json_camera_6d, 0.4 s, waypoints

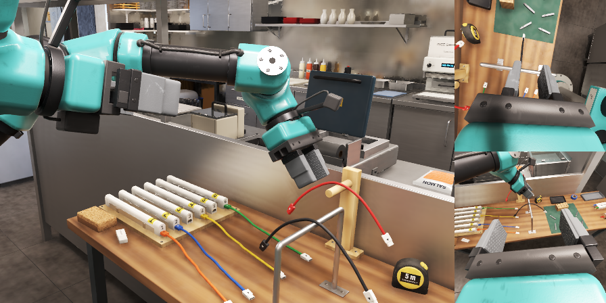R -97 -62 480, 76 7 64, 64 8 -77, 94. L 150 43 726, 43 89 -17, -70 21 -68, 32. Camera 1404, 1 -96 -30
{"right": {"position": [-0.097, -0.062, 0.480], "rotation": [0.110, -0.994, -0.015, 0.638, 0.082, -0.766], "gripper": 0.094}, "left": {"position": [0.150, 0.043, 0.726], "rotation": [0.570, -0.416, -0.709, -0.699, 0.209, -0.684], "gripper": 0.032}}

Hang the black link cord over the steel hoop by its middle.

{"right": {"position": [-0.097, -0.063, 0.480], "rotation": [0.110, -0.994, -0.015, 0.637, 0.082, -0.766], "gripper": 0.094}, "left": {"position": [0.094, 0.000, 0.706], "rotation": [0.569, -0.418, -0.708, -0.697, 0.211, -0.685], "gripper": 0.085}}
